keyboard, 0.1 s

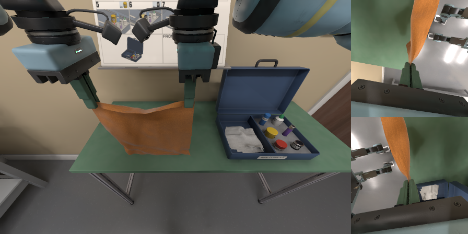R 30 161 220, 3 100 -2, -1 2 100, 2. L -193 163 220, -4 100 -2, -1 -2 -100, 2. Base. Head 0 44. Camera 457, 0 69 72, 100 0 0

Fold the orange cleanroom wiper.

B 0 -16 0.0
